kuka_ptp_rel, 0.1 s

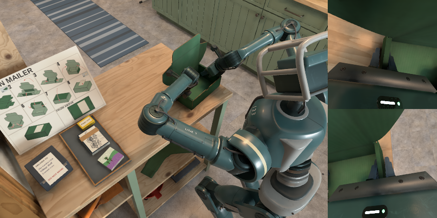R joints 111 40 -107 122 -118 72 -97, 495 -120 888, 63 4 -77, 9 -100 2, 15. L joints 112 31 -107 110 -96 73 -100, 483 94 867, 37 0 -93, 0 -100 0, 16. Torso joints 243. Base. Camera -89 662 1761, 48 -41 -77, -67 -75 -2

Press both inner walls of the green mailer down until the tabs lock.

R: PTP_REL {A1 -0.37, A2 -0.04, A3 -0.07, A4 -0.04, A5 0.00, A6 -0.19, A7 0.14}
R: GRIP(14.8)
L: PTP_REL {A1 0.73, A2 -0.47, A3 0.37, A4 0.03, A5 0.35, A6 1.13, A7 2.08}
L: GRIP(16.1)
